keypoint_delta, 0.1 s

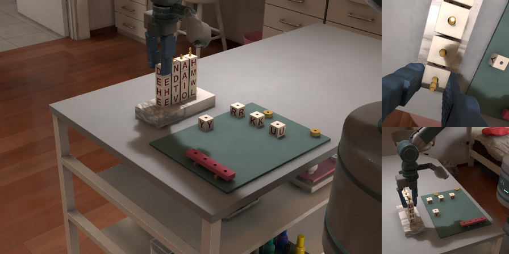R -56 532 1315, 0 100 1, 70 1 -72, 29. Base. Camera 679, 1 47 88, 100 -2 0

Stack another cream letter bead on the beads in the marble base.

R500501500489501511510501490 B500500500
